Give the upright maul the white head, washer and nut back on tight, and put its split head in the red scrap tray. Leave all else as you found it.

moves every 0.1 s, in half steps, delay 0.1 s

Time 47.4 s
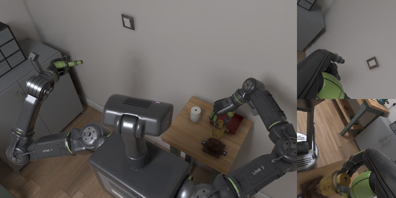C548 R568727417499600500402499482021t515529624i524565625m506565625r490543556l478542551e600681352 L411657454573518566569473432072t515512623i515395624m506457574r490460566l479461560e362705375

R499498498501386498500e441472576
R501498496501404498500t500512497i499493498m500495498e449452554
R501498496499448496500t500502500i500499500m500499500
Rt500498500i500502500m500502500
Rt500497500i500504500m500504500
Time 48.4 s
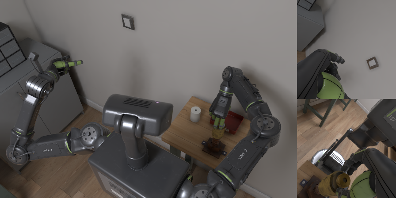C548 R568727417500600500451500413036t515521625i524572626m506572625r490542558l478541552e588675369 L411657454573518566569473432072t515512623i515395624m506457574r490460566l479461560e362705375

R501500498502560499500r500499505l501500503e527500469
R503500497502596499500t500501500l500501503
R503498497501610502500r500501503l500500502e554498426
R501498498501614502500r500500502
R501496498502614501500r500500501e550488406
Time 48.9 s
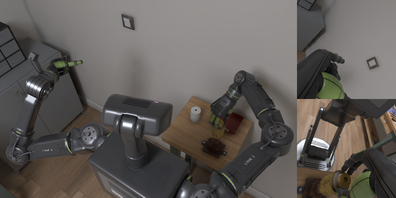C548 R568727417500600500409500458036t515521625i524572626m506572625r490540565l478539559e596675358 L411656454573518566568473432072t515512623i515395624m506457574r490460566l479461560e362705375

R499496496502614501500
R499496496502614501500e530472404
R501498498502608501500
R499498498502594501500e504456436
R499498498502582501500
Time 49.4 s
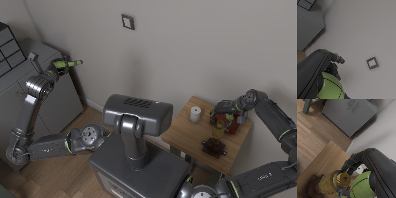C548 R568727417501600500419501559036t515521625i524572626m506572625r490540566l478539559e606669333 L411656454573518566568473432072t515512623i515395624m506457574r490460566l479461560e362705375

R500496500501574502500
R500498500501566502500e476432490
R499500498501558502500
R499498498500558500500e469442507
R499498498500560500500e484476511
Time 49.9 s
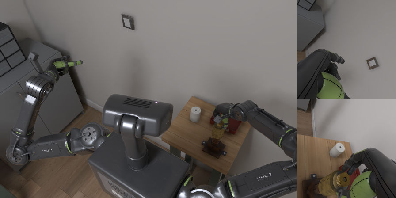C548 R568727417500600500474500597036t515522625i524572626m506572625r490540566l478539559e601653327 L411656454573518566569473432072t515512623i515395624m506457574r490460566l479461560e362705375

R502498499500564500500e503510516
R504498501501568502500e511528522
R504500501501574502500e505534540
R502500501500592500500
R501500502500606500500
